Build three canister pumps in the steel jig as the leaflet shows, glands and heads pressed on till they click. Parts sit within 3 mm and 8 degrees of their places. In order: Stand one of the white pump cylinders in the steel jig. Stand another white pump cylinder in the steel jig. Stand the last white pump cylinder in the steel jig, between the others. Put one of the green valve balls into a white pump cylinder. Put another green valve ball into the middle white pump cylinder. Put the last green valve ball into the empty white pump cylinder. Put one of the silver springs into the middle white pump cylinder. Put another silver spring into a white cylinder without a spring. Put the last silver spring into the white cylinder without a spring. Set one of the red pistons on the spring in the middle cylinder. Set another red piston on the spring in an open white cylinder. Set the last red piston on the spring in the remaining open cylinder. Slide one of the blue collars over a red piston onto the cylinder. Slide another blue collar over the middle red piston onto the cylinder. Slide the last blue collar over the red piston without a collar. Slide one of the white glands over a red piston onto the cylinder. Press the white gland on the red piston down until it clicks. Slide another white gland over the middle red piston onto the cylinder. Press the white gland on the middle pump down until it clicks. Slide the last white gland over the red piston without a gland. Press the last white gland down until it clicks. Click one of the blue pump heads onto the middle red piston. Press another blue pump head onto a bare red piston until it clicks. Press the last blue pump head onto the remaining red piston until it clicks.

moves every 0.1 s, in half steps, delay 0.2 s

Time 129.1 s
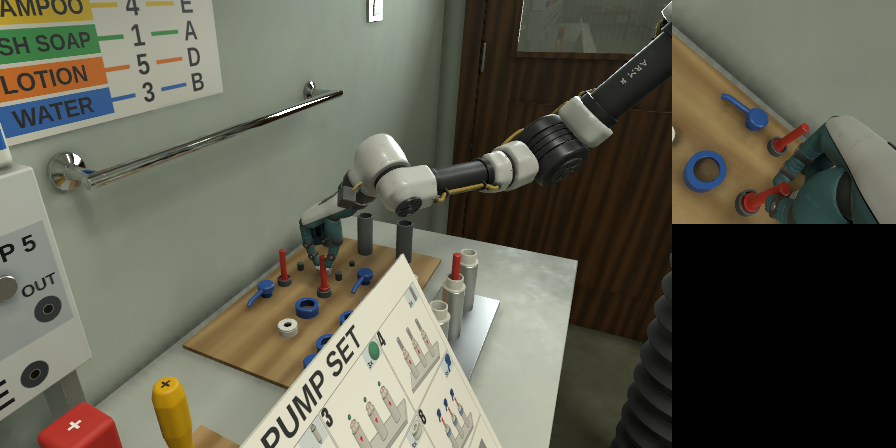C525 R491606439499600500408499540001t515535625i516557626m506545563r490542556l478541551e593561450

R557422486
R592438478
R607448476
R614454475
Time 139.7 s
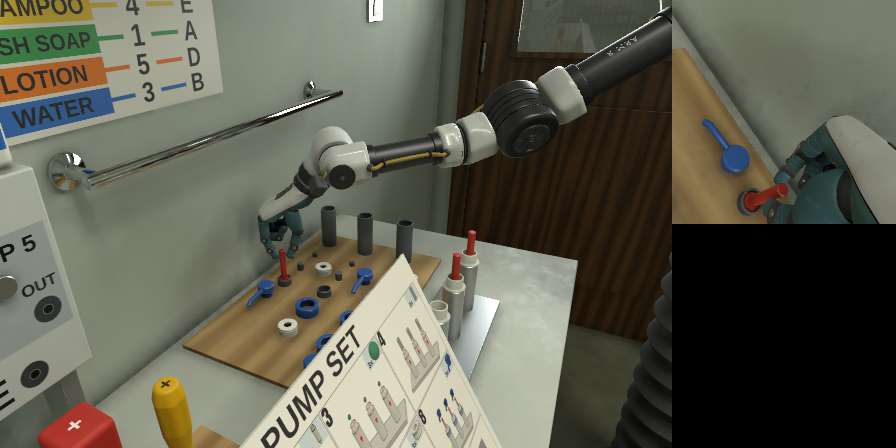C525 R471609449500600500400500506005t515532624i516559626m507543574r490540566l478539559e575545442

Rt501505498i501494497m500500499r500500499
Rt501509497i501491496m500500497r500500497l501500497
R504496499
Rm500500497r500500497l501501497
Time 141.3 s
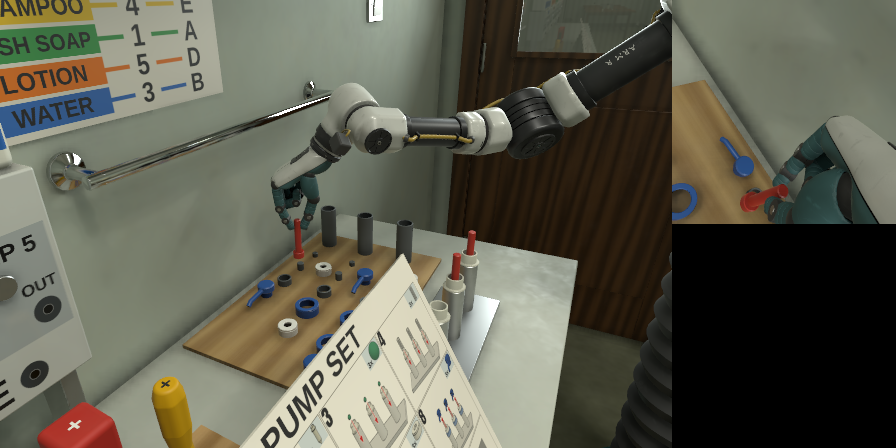C525 R482588439499600500400499504002t515533624i516556625m507544564r490541557l478541552e585551457

R583462416500496498500
R586466415
R586470415
R584472414499498498500
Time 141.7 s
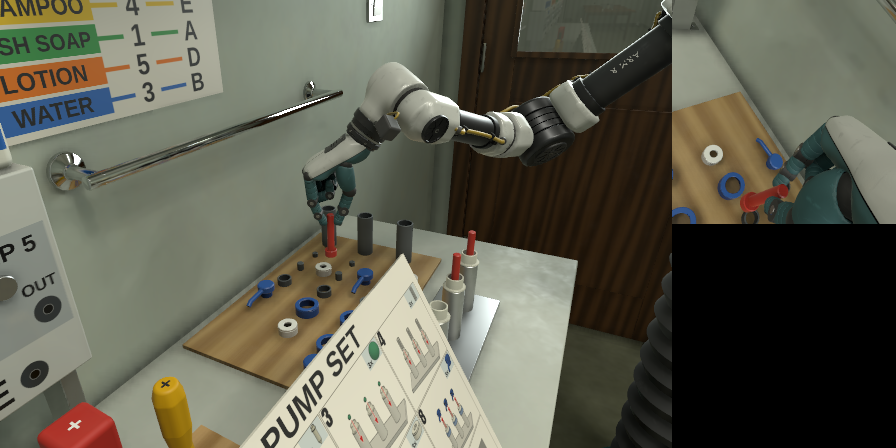C525 R497579424499600500400499502002t515533624i516556625m507545563r490542556l478542551e591556458

R584478414499496498500
R586482413
R587490411500496500500
R584498414
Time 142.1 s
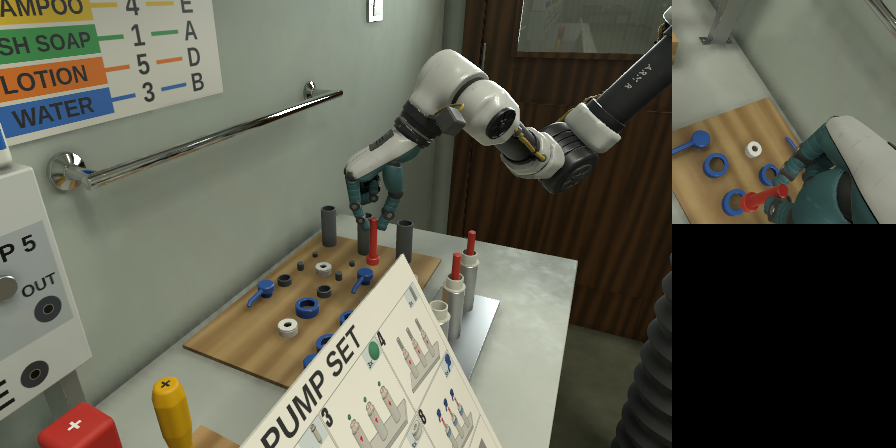C525 R514574407500600500400500500002t515533624i516556625m507545563r490542556l478542551e597565446

R570510427
R553518447500498498500
R530522471
R514518487
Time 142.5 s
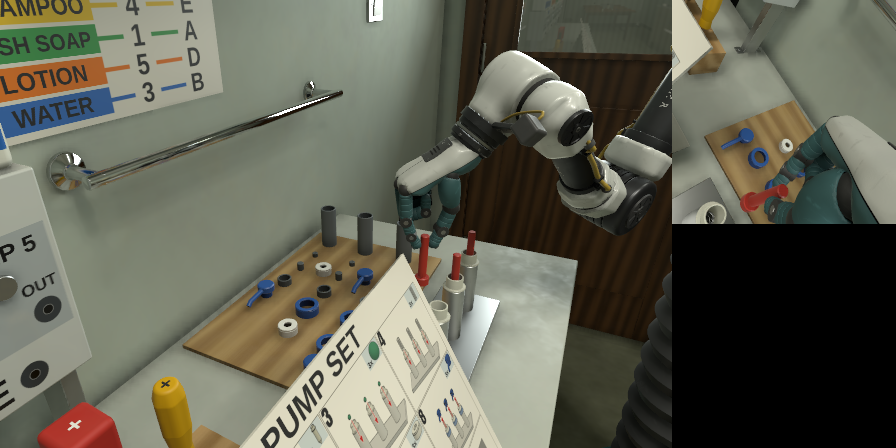C525 R530574391499600500400499498002t515533624i516556625m507545563r490542556l478542551e610574422

R505508497
hold
hold
hold
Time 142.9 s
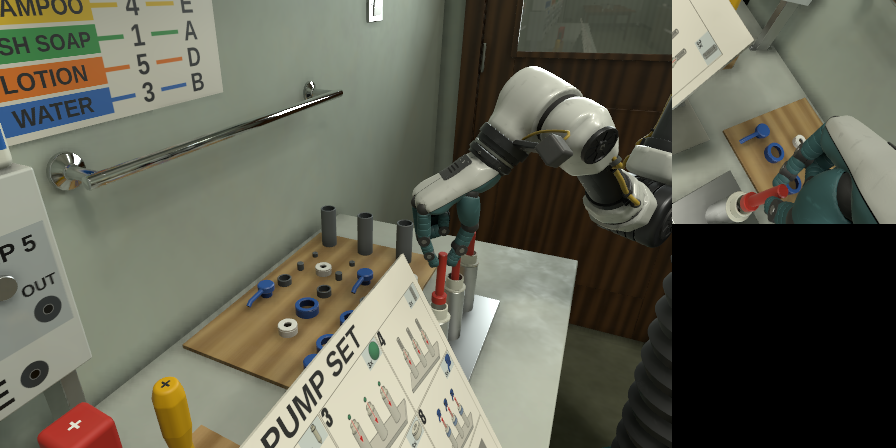C525 R534578387500600500400500498002t515533624i516556625m507545563r490542556l478542551e616575417

hold
hold
R500496498
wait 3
R502498500
hold
R504500501
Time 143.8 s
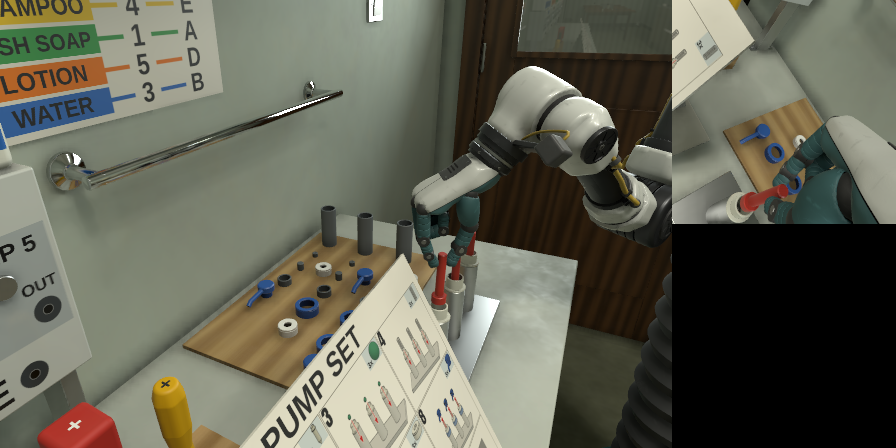C525 R533578387500600500400500497002t515533624i516556625m507545563r490542556l478542551e616575417

R504504499
R504508499
R502508499
R502508500
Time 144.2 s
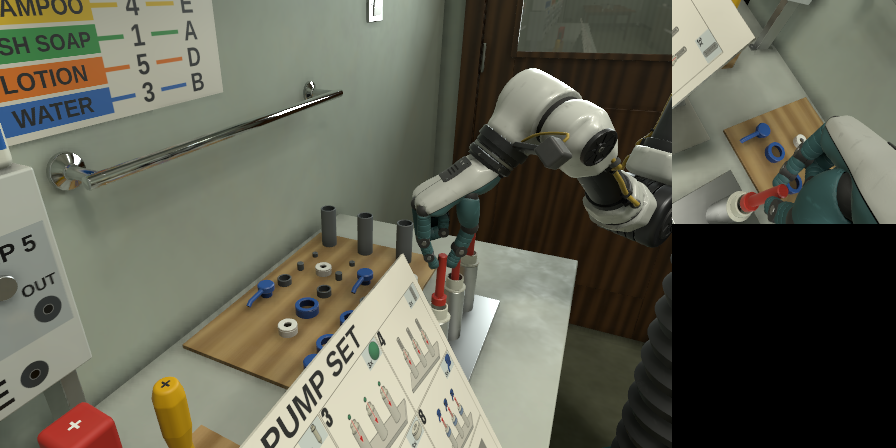C525 R534579387500600500400500497002t515533624i516556625m507545563r490542556l478542551e616575418

R502508499
R502510499
R502510499
R502510500
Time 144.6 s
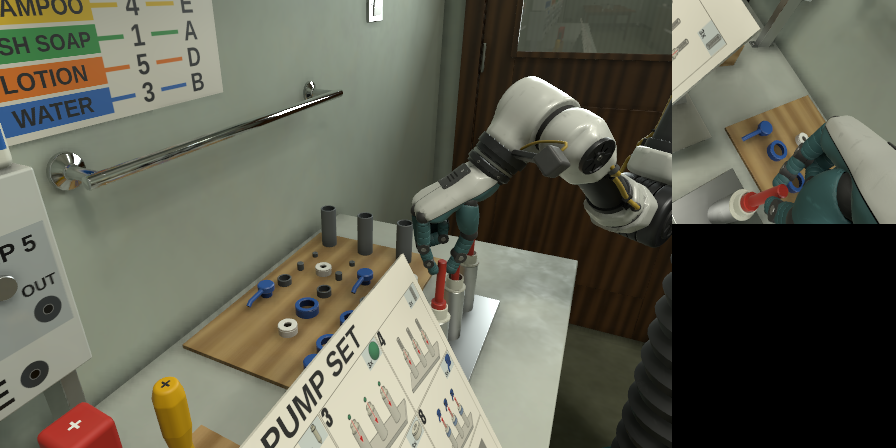C525 R534581387500600500400500497002t515533624i516556625m507545563r490542556l478542551e617576418

R502508500
R502508499
R502510499
R502510499
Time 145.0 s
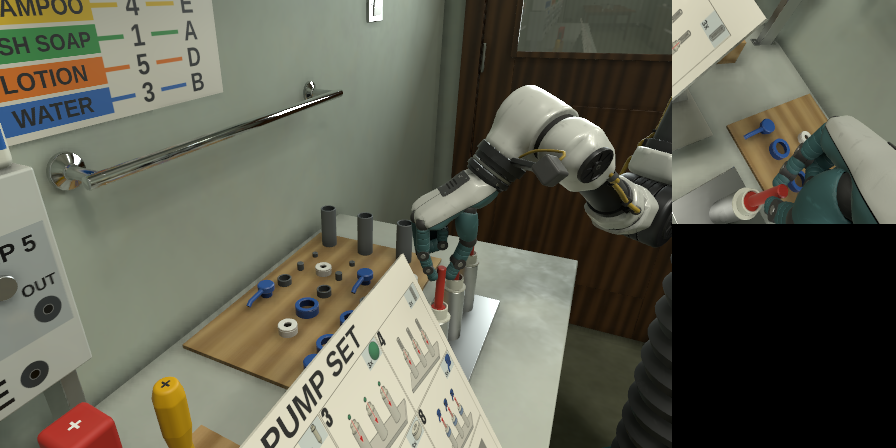C525 R533584388500600500400500497002t515533624i516556625m507545563r490542556l478542551e619576419

R502510499
R502510499
R502510499
R502508500t499509498i501493498m500500499r499501500
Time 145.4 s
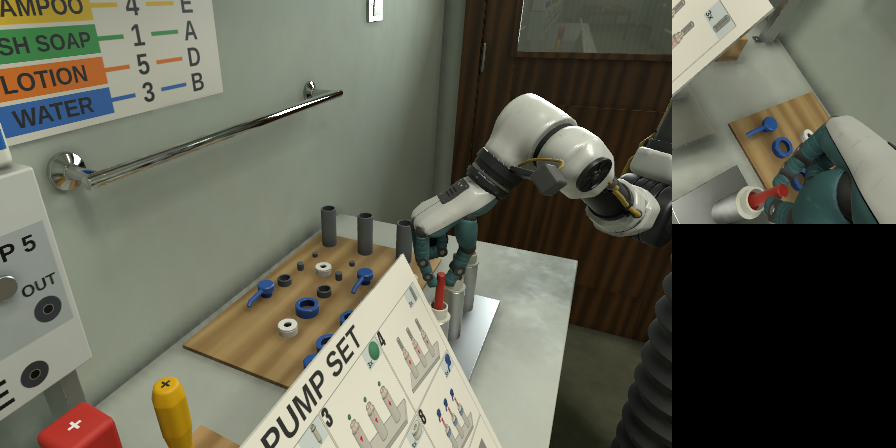C525 R534586387500600500400500497002t515533624i516556625m507545563r490542556l478542551e620577420

R502508500
R502506499
R502502499
Rt501507498i501491497
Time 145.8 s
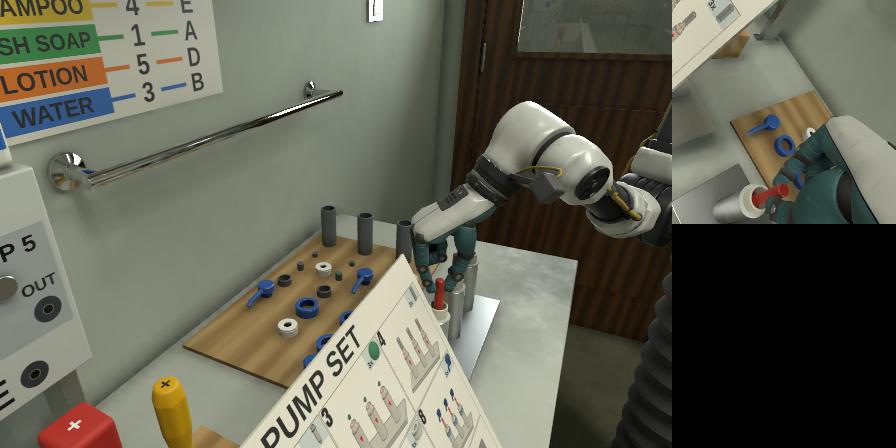C525 R534589388500600500400500497002t514534624i516556626m507545563r490543556l478542551e621577421

hold
hold
hold
Ri501492498
Rt501503499i501497499
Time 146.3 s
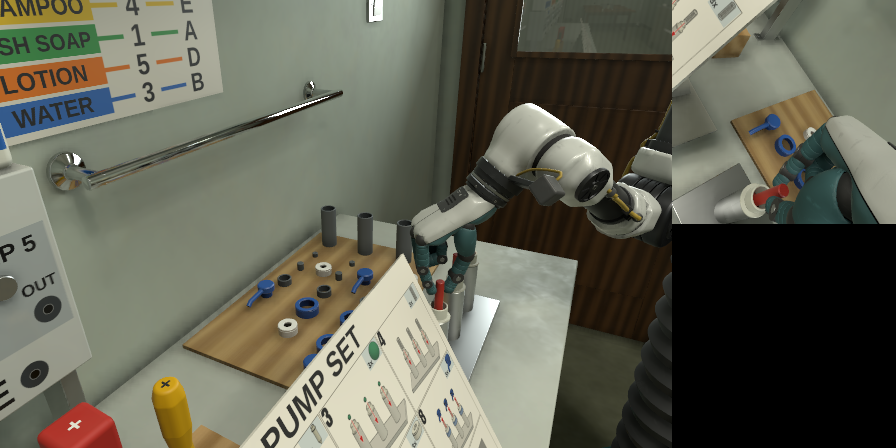C525 R534589388500600500400500497002t514534624i516556626m507545562r489543556l478542551e621577421

Rt500499500i500501500
Rt500497500i500503500
Rt500496500i499505500
Rt500487500i499515499m500500502r500499502l500499501
Rt500487500i499516499m500499507r500498506l501498505
Rt500491500m500499505r500499504l500499504
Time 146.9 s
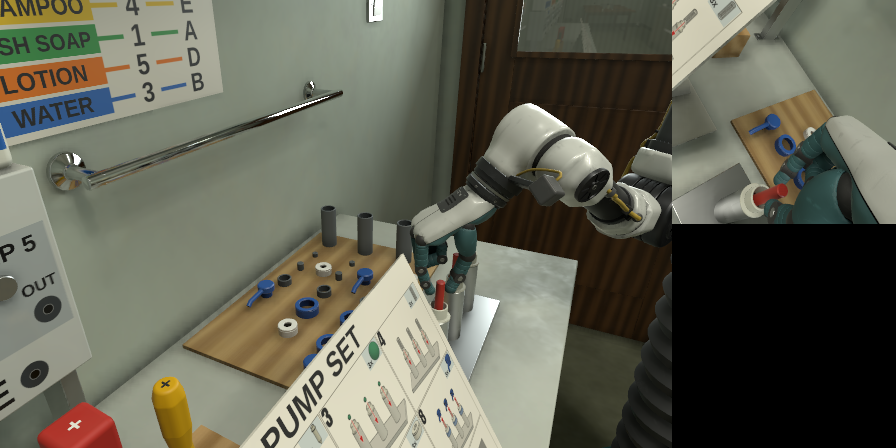C525 R534589388500600500400500497007t514530624i516560626m507545562r489543556l478542551e621577421

Ri500505500m499499508r501497504l500499503
Rm499500506r501498504l500500502
hold
R500488498r500500502l501500502
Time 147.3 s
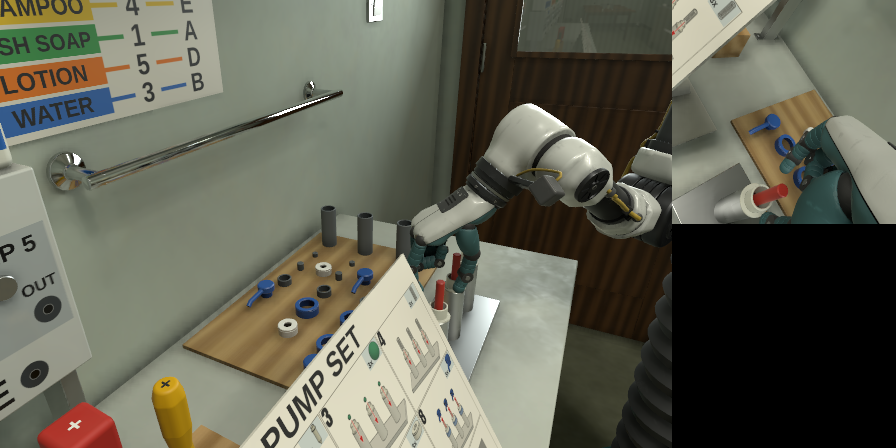C525 R534589388500600500400500497025t514519624i515574625m506543570r490540562l478540555e621577421

R500474500501500502500m500500501r500501501
R489456501r500501501l500500502
R478446507r500501501l500500502
R471450507
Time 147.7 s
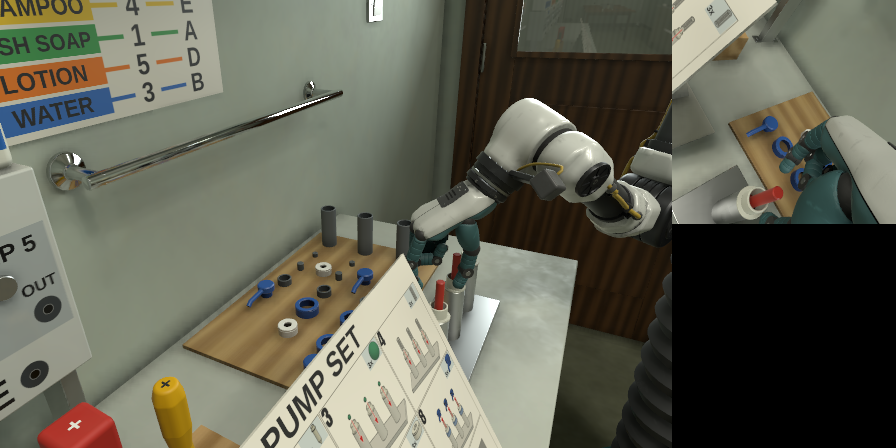C525 R533586388499600500400499497025t514519624i515575625m506543574r491540565l479540557e620577420

R480468505
R491484502
R498492500r500500501
hold
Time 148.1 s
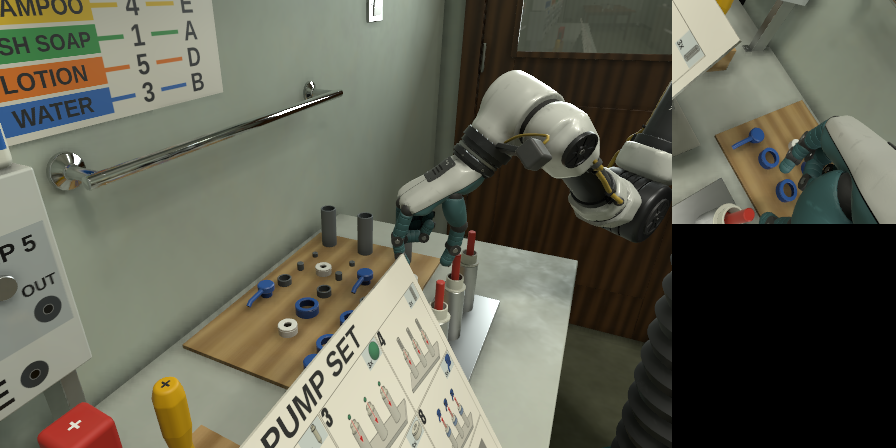C525 R528579389499600500400499497025t514519624i515575625m506543574r491540566l478540559e612574420

hold
hold
Rt501495501i501506502m500500507
Rt500485502i502515502m499505525
Rt500475500i505525500m498530545
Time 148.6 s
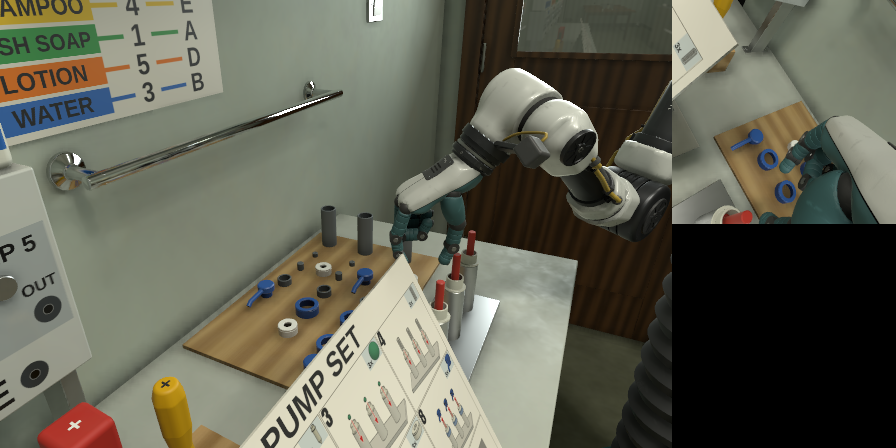C525 R528578389499600500400499497025t514519624i515575625m506543574r491540566l478540559e612574420

Rt500474498i507524498m499552543
Rm501553526
Ri504507498m502537507
Rm502518500
